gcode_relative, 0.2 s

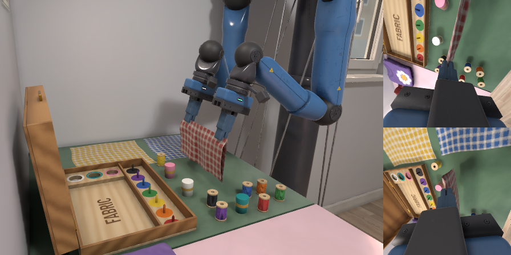R 379 -10 168, 30 0 -95, -95 0 -30, 2. L 379 176 168, 30 0 -95, -95 0 -30, 2. Base. Camera 814 795 410, -46 -84 -29, -88 47 5

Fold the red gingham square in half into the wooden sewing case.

T1 G91 G1 X15.2 Y2.1 Z5.7 A0.1 B-1.7 C0.1 S0.0
T2 G91 G1 X15.8 Y0.8 Z5.8 A0.0 B-1.8 C-0.1 S4.1
